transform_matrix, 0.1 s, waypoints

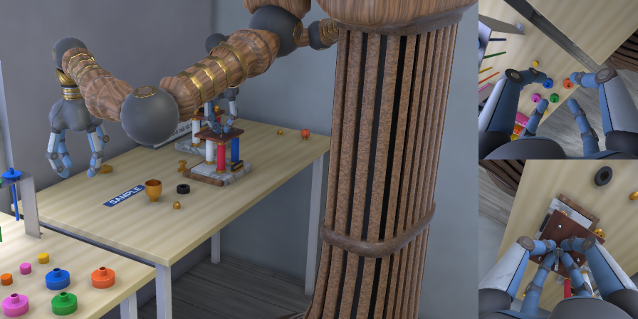R 554 -117 172, -8 -1 -100, 99 -12 -8, 20, tips 0 -20 178, 20 0 178, 0 20 178, -20 0 179. L 446 561 268, 0 0 -100, 0 -100 0, 69, tips 0 45 179, 44 0 179, 0 -44 179, -44 0 179. Base. Camera -778 1442 874, 58 -72 -37, -77 -63 2
right matrix: 0.122 0.989 -0.083 0.554 0.992 -0.124 -0.009 -0.117 -0.019 -0.081 -0.997 0.172; gripper: 0.020; thumb: 0.000 -0.020 0.178; index: 0.020 0.000 0.178; middle: 0.000 0.020 0.178; ring: -0.020 0.000 0.179
left matrix: 1.000 -0.004 0.000 0.446 -0.004 -1.000 0.003 0.561 0.000 -0.003 -1.000 0.268; gripper: 0.069; thumb: 0.000 0.045 0.179; index: 0.044 0.000 0.179; middle: 0.000 -0.044 0.179; ring: -0.044 0.000 0.179
base: 0.000 0.000 0.000

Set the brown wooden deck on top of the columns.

right matrix: 0.127 0.988 -0.088 0.554 0.992 -0.128 -0.010 -0.117 -0.021 -0.086 -0.996 0.173; gripper: 0.023; thumb: 0.000 -0.021 0.178; index: 0.022 0.000 0.178; middle: 0.000 0.021 0.178; ring: -0.021 0.000 0.178
left matrix: 1.000 -0.003 0.013 0.445 -0.003 -1.000 0.003 0.560 0.013 -0.003 -1.000 0.268; gripper: 0.070; index: 0.045 0.000 0.179; middle: 0.000 -0.045 0.179
base: -0.001 -0.001 0.000
